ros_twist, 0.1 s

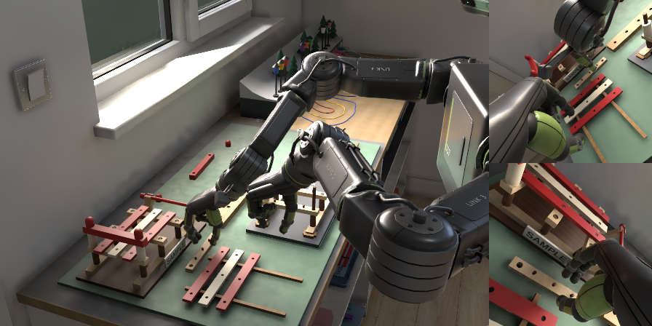R 608 -20 41, 0 0 -100, 97 -24 0, 25, tips 15 27 125, 24 66 126, 6 66 125, -10 40 66, -21 40 59. L 441 122 186, 0 0 -100, -91 42 0, 17, tips 15 -25 124, 15 -69 125, 6 -44 74, -10 -40 66, -21 -39 59. Base. Camera 367 988 763, 13 -88 -46, -99 -13 -2

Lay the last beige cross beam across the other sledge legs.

right_twist: {linear: {x: 0.001, y: 0.008, z: -0.033}, angular: {x: 0.00, y: 0.00, z: 0.00}}
right_gripper: {position: 0.024}
right_thumb: {thumb_x: 0.000, thumb_y: 0.000, thumb_z: 0.000}
right_index: {index_x: 0.000, index_y: 0.000, index_z: 0.000}
right_middle: {middle_x: 0.000, middle_y: 0.000, middle_z: 0.000}
right_ring: {ring_x: 0.000, ring_y: 0.000, ring_z: 0.000}
right_little: {little_x: 0.000, little_y: 0.000, little_z: 0.000}
left_twist: {linear: {x: 0.000, y: 0.000, z: 0.000}, angular: {x: 0.00, y: 0.00, z: 0.00}}
left_gripper: {position: 0.017}
left_thumb: {thumb_x: 0.000, thumb_y: 0.000, thumb_z: 0.000}
left_index: {index_x: 0.000, index_y: 0.000, index_z: 0.000}
left_middle: {middle_x: 0.000, middle_y: 0.000, middle_z: 0.000}
left_ring: {ring_x: 0.000, ring_y: 0.000, ring_z: 0.000}
left_little: {little_x: 0.000, little_y: 0.000, little_z: 0.000}
cmd_vel: {linear: {x: 0.000, y: 0.000}, angular: {z: 0.00}}
